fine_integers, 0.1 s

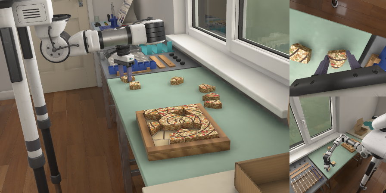R 526 334 21, 0 -1 -100, -49 87 -1, 52. Base. Camera 320 -1262 542, 17 92 -37, 98 -21 -7
52580,33426,2111,-7943,30376,-100,5250,0,0,0

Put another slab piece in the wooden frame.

52578,33416,3511,-7932,30337,22,5073,3,1,0
